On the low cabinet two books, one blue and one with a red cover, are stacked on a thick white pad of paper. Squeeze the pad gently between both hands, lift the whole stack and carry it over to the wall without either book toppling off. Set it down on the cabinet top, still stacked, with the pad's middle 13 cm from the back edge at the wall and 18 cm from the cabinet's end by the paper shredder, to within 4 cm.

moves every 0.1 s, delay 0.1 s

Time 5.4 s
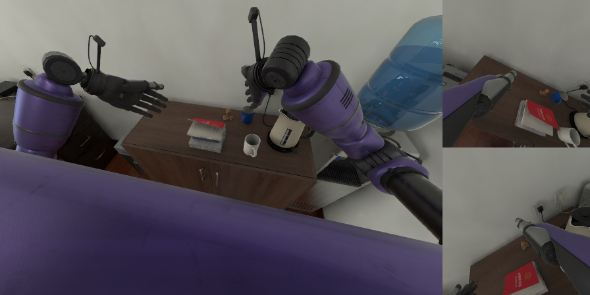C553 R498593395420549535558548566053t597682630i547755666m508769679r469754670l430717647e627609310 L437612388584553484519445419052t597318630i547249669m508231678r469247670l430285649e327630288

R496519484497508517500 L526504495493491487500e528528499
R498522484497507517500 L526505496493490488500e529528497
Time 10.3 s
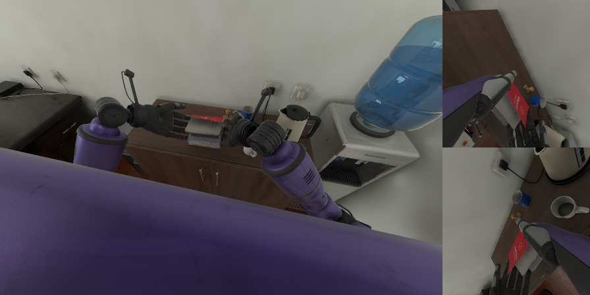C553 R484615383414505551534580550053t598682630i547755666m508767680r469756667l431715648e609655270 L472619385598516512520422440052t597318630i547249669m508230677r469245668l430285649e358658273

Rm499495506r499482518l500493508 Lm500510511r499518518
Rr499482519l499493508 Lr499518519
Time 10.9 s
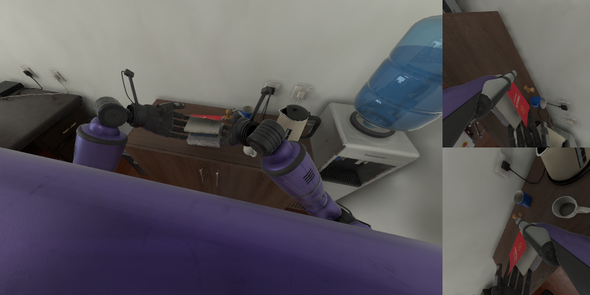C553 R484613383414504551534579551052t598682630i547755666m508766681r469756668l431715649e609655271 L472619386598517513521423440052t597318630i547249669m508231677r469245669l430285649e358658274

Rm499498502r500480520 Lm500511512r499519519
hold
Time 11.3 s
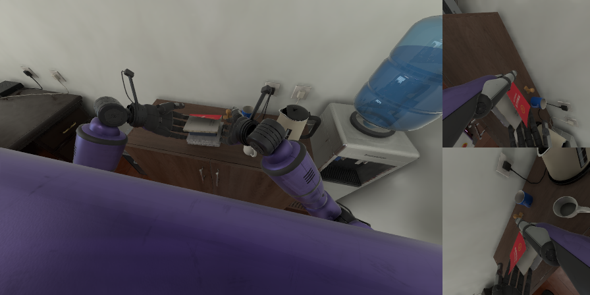C553 R483611383414504550534579552052t598682630i547755666m508766681r469756668l431715650e608654272 L471619386598517513522423440052t597318630i547249669m508231677r469245669l430285649e358658274

Rr500478522 Lr499520520
R492521497m499500500r500477522l498493507 L518494492
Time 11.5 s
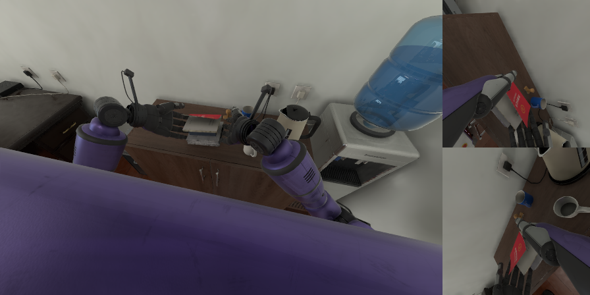C553 R483611383414504550534578552052t598682630i547755666m508766681r469756668l431715649e608654272 L471619386598517513522423440052t597318630i547249669m508231678r469246670l430286650e358658274

R490520499 L516491494m499512513l501505506
R487518502m499501500r500476523 L513489497r499520520
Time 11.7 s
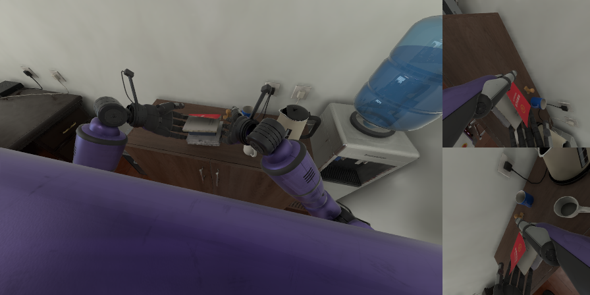C553 R483610384414503550534578552052t598682630i547755666m508767680r469756668l430715649e608654273 L471619386598517513522423440052t597318630i547249669m508231677r469246670l430286650e358658274

R483517506m499501499r500476523 L509487501l501505506
R479517511498497512500r500476524 L505486505r499521520
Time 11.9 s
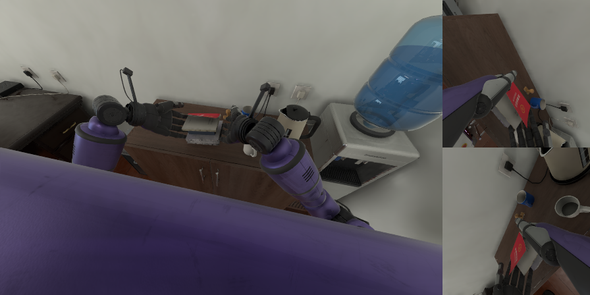C553 R481609385414504550534578552053t598682630i547755666m507768680r469755668l430715649e606653275 L470617387597518514522423440052t597318630i547249669m508231677r469245669l430285649e357656276

R475516515498496512500m501501499r500475524e489508490 L501484509496505483500l501505505
R472514518m501501499e487506494 L497484513
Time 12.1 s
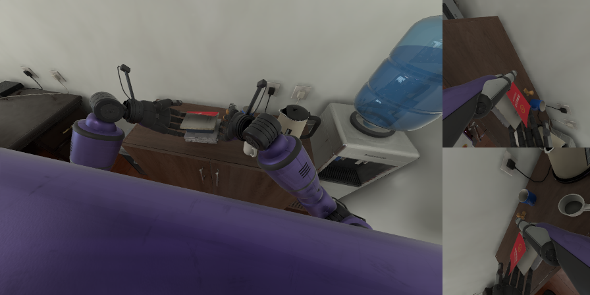C553 R478608388413504550534579552053t598682630i547755666m507768679r469756668l430715649e603651279 L466615390597518514522423440052t597318630i547249669m508231677r469245669l430285649e355655279

R468514521r501474525e482506495 L493486516497505483500m499513514r499522521
R464514524499496512500r501474525l499493507 L490487519497504483500l501505505
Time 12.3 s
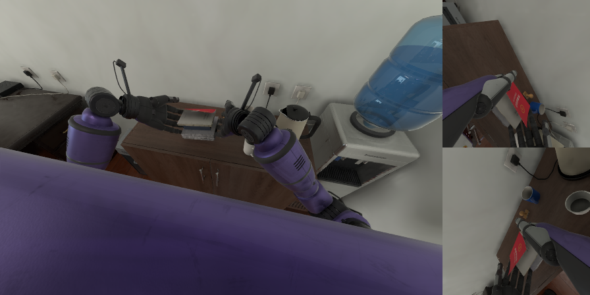C553 R473607393413504549533579552053t598682630i547755666m508769679r468756668l430715649e599648283 L462613395597518514523423441052t597318630i547249669m508231678r469246670l430286650e352652282

R461513527499496512500r501473525 L487488522
R459512529499496513500r501473526e482498504 L485489525497503483500l501504504e519507509
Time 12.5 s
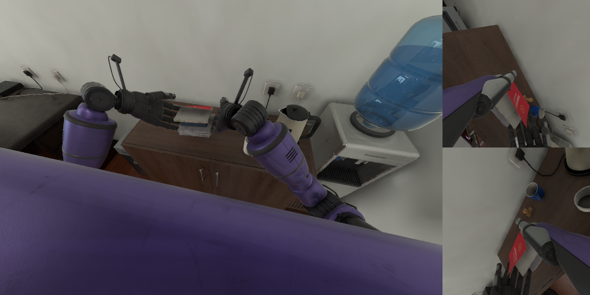C553 R467607399412505548533579552053t598682630i547755666m508768679r468755669l430714649e594645288 L456612401597518515523423441052t597318630i547249669m508231678r469246670l430286650e350650284

R456510530r502473525l499494506e498485517 L483490527e520508509
R455509531500496513500r502473525e507474526 L481493528497503483500
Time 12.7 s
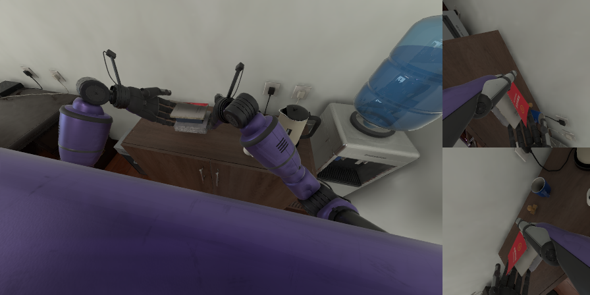C553 R461607406412506547533579551053t598682630i547755666m508769679r468755669l430714650e593638296 L449611407597518515524423441052t597318630i547249669m508232679r469246670l431287650e348648287

R454508532r502472525l499495506e507468529 L480495529497502483500r499522521
R453507533501495514500r502472525l499495506e503465529 L480497529
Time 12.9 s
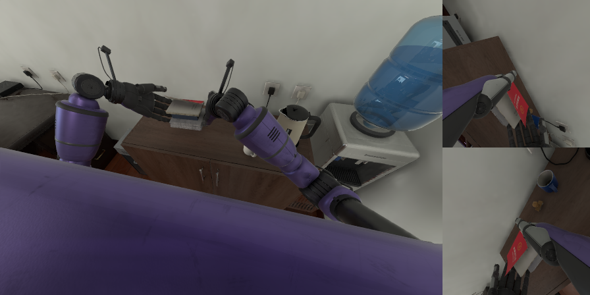C553 R453608413412507547533580551053t598682630i547755666m508769679r469754669l430714650e594627306 L441610415597518516524423441052t597318630i547249669m508232679r469246670l431287650e346645290

R453505533l499495505e498463527 L480498529498501483500
R454503532502495514500r502472526l500495505e492461526 L481499528m499511511
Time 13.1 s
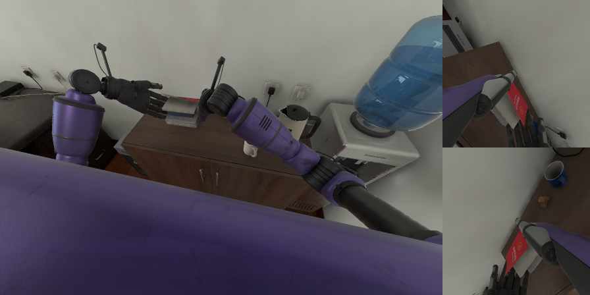C553 R445610421411507546532580550053t598682630i547755666m508769678r469754670l429714650e593615314 L433610422597518517524423441051t597318630i547249669m508233680r469246670l431287650e344643292

R454502530502495513500e485463522 L482502526498501483500
R455500528502494514500l500496504e476475514 L483503525m499510510
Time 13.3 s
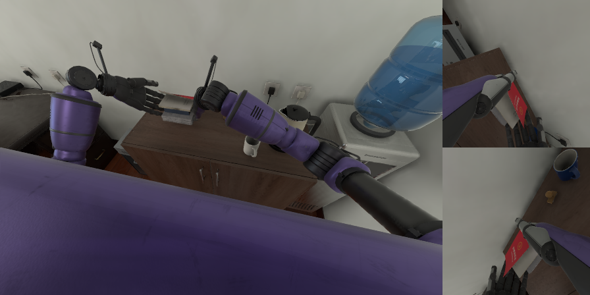C553 R439613428411507545532580550053t598682630i547755666m508769678r469753671l429713650e591603321 L426611429597517517524423441051t597318630i547249669m508234681r469247671l431287651e344641295

R456497526503494514500e470484508 L485505523497501484500m499508508l500501502
R457495522r502473525l501497504e467489504 L488505521m499507508l500500501
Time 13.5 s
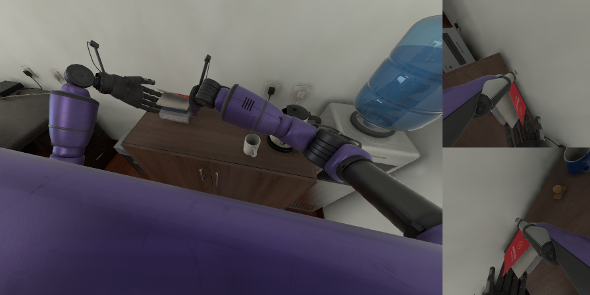C553 R433616435410508544531581550053t598682630i547755666m508769678r468753670l429713650e586596324 L420613435597516518524423441051t597318630i547249669m508234681r469247671l431288652e343639297

R460495519l501497503e464497500 L491505518498501485500m499507507
R463496515503496513500l501498503 L494506514498501485500m499507507l499500500
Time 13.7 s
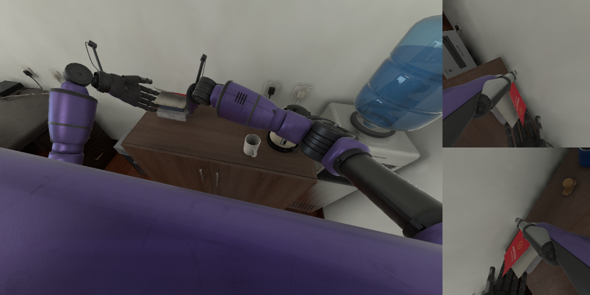C553 R427618440410508542530581550054t598682630i547755666m508769678r468754670l429714650e580591326 L414615441597516518524423441051t597318630i547249669m508234681r469247671l431287652e343638299

R467497511l501498503 L498507511m499506507
R471497507l501498502 L502507507497501485500m499505506r498521520l499499499
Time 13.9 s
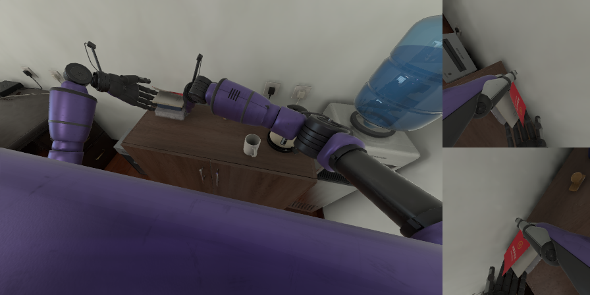C553 R423620445409508541530581550054t598682630i547755666m508769678r469754670l429714650e574589326 L410617445597516519525423441051t597318630i547249669m508234681r469247671l431287651e343637300

R475499502504497514500r503473525l502498502 L506507503m499505505
R478499498 L509507499
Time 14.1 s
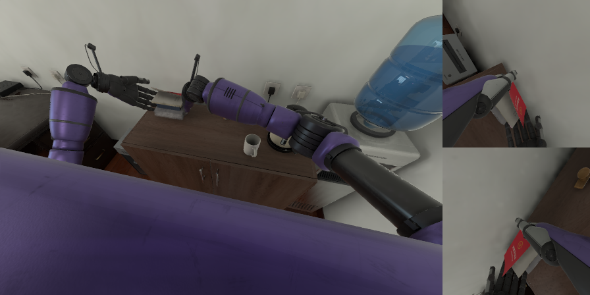C553 R421622447409508541530581550054t598682630i547755666m508769678r469753671l430713651e571590325 L408619447597516520525422442051t597318630i547249669m508233681r469246670l430286650e343637300

R481499496l501499501 L511508497m499505505l500499499
R482499495e488517492 L513507496m499505505l500499498
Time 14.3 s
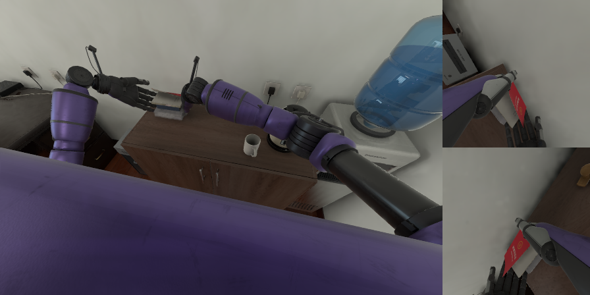C553 R420623448409507542530581551053t598682630i547755666m508769678r470754671l431714650e570591325 L407621448596516521525423442051t597318630i547249669m508233680r469246670l430285650e343638299

R482500494l500499501 L513507495m499504505l500500499
R485500494502496512500 L512504496498504486500
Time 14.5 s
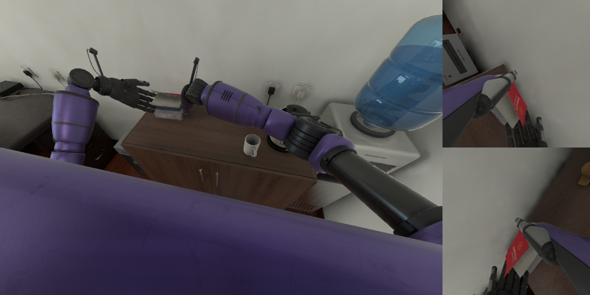C553 R420623448409507542530580552053t598682630i547755666m508769678r471754670l431714649e570590325 L407624448596516522526423442052t597318630i547249669m508232679r469246669l430285649e343639298

R491500494501496509500r500473525 L508500496498505489500m499505506
R497499493500496507500 L503498497498505491500
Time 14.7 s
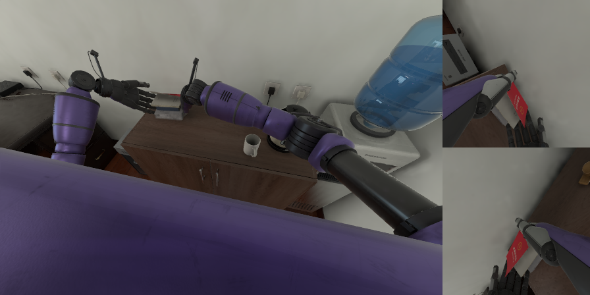C553 R420623448409507542530580552053t598682630i547755666m508769678r470753671l431714650e570590325 L407625448596517522527423442052t597318630i547249669m508232679r469246670l430285649e343639298

R501496493500496505500l499501500 L497496498498505493500m499504504r499521519
R504491493501495506500r501477518l499501499 L491494499499504495500m500502501r501518516
